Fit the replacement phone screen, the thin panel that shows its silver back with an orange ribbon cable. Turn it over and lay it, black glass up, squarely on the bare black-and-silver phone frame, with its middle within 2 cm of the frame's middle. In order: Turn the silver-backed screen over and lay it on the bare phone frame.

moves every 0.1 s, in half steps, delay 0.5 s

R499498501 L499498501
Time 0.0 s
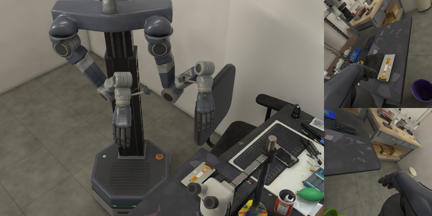C542 R459778522500600500498500400096t515488623i521606624m504606625r487607622l472604602e431778599 L538784549500600500502500600096t515512623i521394624m504394625r487393622l472396602e508791610

hold
Li501500500r500511501l500502501
R497500503 Li502500500m501500500r500542494l502524507
Li502500500m502500500r502563467l506554496
Lr503551448l507561468
Ll504538454
Ll502511463
Ll500500484
Rt500501500i500499500m500499500r500499500 Lt500499500i501502501m500501500r500500495l501500494
R494494500502502496500t500509501i500491501m500491500r500491500l500493504 L496502493499496499500t500491501i501512501m500509500
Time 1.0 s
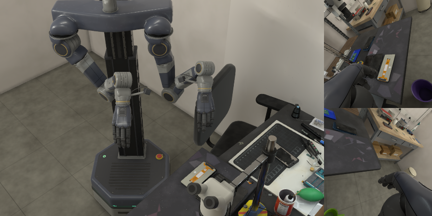C542 R459778522500600500498500400096t515488623i521606624m504606625r487607622l472604602e430778599 L538784549500600500502500600096t515512623i523395624m505394625r488449603l476437606e508791610

R489486494505506490500t500511501i500487501m500488500r500488500l500491505 L494510481499488499500t500489501i500513501m500512500
R480476486509512484500t500515501i500486501m500488500r500488500l501491504 L491518463497478497500t500492501i500507500m500512500
R470470478514516477500t500513500i500488500m500488500r500488500l501490504 L491524444496470498500t500494500i500503499m500505500
R465464475516518475500t500512500i500489500m500488500r500488500l500492503 L488528436495466497500t500496501i500501500
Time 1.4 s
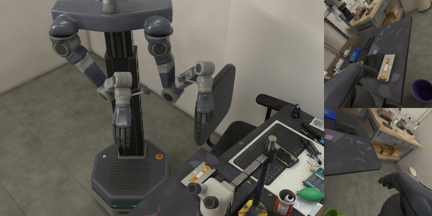C542 R459778522500600500498500400096t515488623i521606624m504606625r487607622l472604602e430778599 L538784549500600500502500600096t515512623i523394624m506394625r490460570l479461561e508791610

R465462475517520474500t500513500i500489500m500488500r500488500l500487502 L488528433495464497500t500489501i500506500m500503500r500499498l500499499
R465462475516520473500t500512500i500488500m500488500r500488500l500488500 L488528433495464497500t500499500i500500501m500501500r500499500l500499500
R466464477516520473500t500510500i500488500m500488500r500488500l500490499 L488530433495464497500i500499500l500500501
R464464478516518473500t500509500i500487500m500488500r500488500l500491499 L488530433493464498500
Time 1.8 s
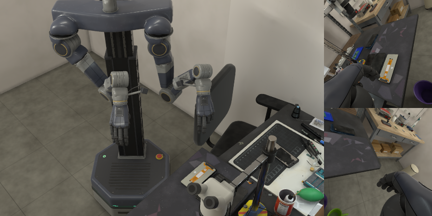C542 R456774520509599505492506401075t515502624i521591626m504593625r488594622l472595607e434774595 L537787543501600499490501599080t515502624i524407626m506406625r490460567l479461559e503791609

R464464478517518474500t500509500i500494500m500488500r500489500l500489500e522450456 L488530433493464498500
R465466475516520475500t500509500i500494500m500495500r500495500l500494500e531436462 L488532433495464497500
R466468477514520474500t500503500m500496500r500496500l500495500e533426468 L488536433496464498500
R469472480514516477500t500499500i500498500m500499500e527428470 L489540446494470500500
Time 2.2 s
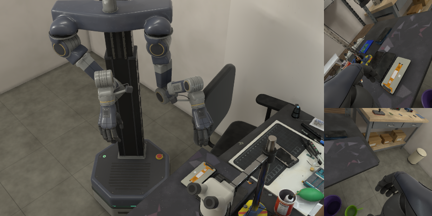C542 R450766514531594514480521404045t515517624i521576626m504578625r488578622l473579609e440766585 L535794527503600496464504593071t515495625i524409626m506408625r490460566l479461559e500792608

R475478484512514481500t500504499i500496499m500497499e520436474 L491544463496480498500
R479484489509510486500t500501500i500499500m500499500e512452481 L493540480497488500500
R485488495505508490500t500505499i500498499e506466486 L496532493
R490492498503504495500t500500501i500502500e503480492 L499522501
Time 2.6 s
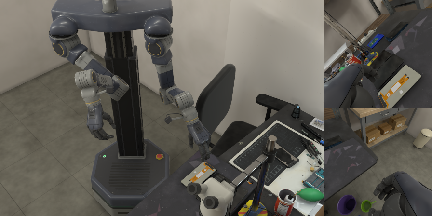C542 R444759509549585519473536411025t515526625i521567626m504566625r488567622l472569609e444757578 L533800514506600494443508582075t515498624i524408625m506408625r490459567l479461560e505791605

hold
L500500503
hold
Rt500500499
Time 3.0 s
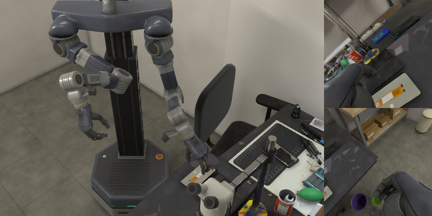C542 R439754505564574521470549418020t515529624i521563625m504564625r488565622l472567609e449741572 L532811504507600493430510571075t515498624i524408625m506408625r490459567l479461560e509790601

hold
hold
R496498504 L497496503
hold
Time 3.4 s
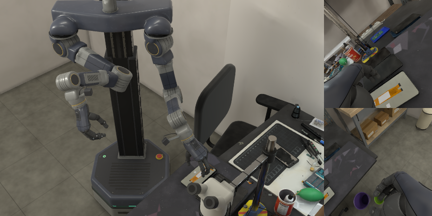C542 R438753505565573521470550419020t515529624i521565625m504564625r488565622l472567609e449740572 L532813504507600493430510571075t515498624i524408625m506408625r490459567l479461560e508791601

hold
L498500504
L501512501
L503526500
L506532500
L506532500
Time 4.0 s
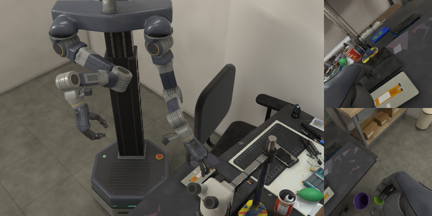C542 R438753505565573521470550419021t515529624i521565625m504564625r488565622l472567609e449740572 L532813504507600493430510571075t515498624i524408625m506408625r490459567l479461560e508791601

L503526500
L499518501
L499510501
L499506501
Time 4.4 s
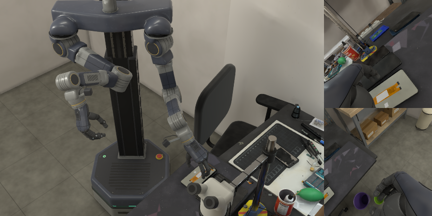C542 R438753505565573521470550419021t515529624i521565625m504564625r488565622l472567609e449740572 L533818504507600493430510571075t515498624i524408625m506408625r490459567l479461560e506791603

hold
hold
Lt500496500i500504500m500504500
Lt500488500i500512500m500512500
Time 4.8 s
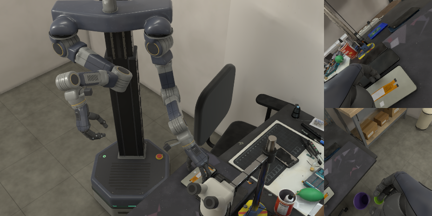C542 R438753505565573521470550419021t515529624i521565625m504564625r488565622l472567609e449740572 L533822504507600493430510571075t515498624i524408625m506408625r490459567l479461560e505791604

hold
Lt500498500i500499500m500499500r500500499l500500499
Lt500495500i500496500m500499499r500500497l500500498
Lt500493500i500497500m500500499l500500497
Lt500492500i500501500r500500497
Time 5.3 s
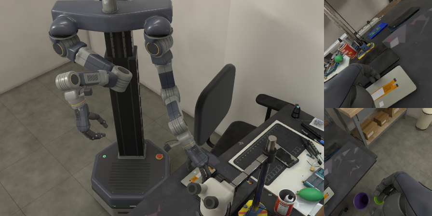C542 R438753505565573521470550419021t515529624i521565625m504564625r488565622l472567609e449740572 L533822504506600493430510571069t515497624i524412625m506412625r490459567l479461560e505791603

Lt501492500m500503500r500500497l501499497
Lt501487500i499507500m500509500
Lt501486499i499508499m500510499r500500497l501499498
Lt501485499i499508500m500511499r500500497l500500498
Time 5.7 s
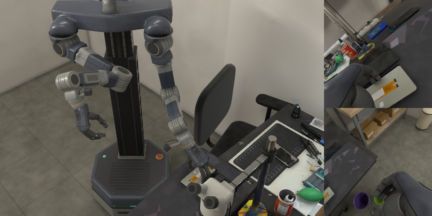C542 R438753505565573521470550419021t515529624i521565625m504564625r488565622l472567609e449740572 L533822504507599493430510571064t515493624i524414625m506412625r490459564l479461558e505791604

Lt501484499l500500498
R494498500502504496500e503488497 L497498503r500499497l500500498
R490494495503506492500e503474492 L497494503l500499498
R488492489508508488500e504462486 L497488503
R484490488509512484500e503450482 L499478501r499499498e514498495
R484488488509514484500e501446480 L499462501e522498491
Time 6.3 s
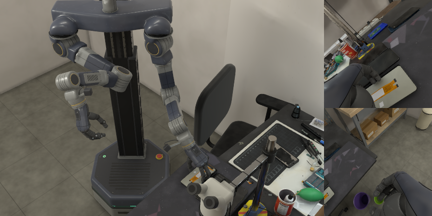C542 R438753505565573521470550419021t515529624i521565625m504564625r488565622l472567609e449740572 L533822504507599492430510571062t515491624i523415625m506413625r490459560l479460554e505791604

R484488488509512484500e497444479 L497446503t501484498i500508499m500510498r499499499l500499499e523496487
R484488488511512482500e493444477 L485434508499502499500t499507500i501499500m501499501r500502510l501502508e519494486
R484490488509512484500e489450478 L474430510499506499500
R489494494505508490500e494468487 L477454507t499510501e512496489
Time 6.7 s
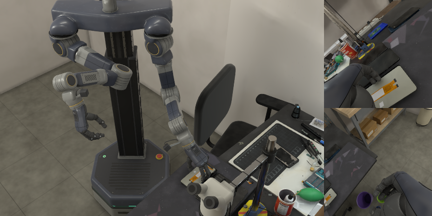C542 R437752503570568521470555422021t515529624i521565625m504564625r488565622l472567609e450735570 L533821504507600493430510571062t515491625i523415626m506413625r491459557l479459552e505791603

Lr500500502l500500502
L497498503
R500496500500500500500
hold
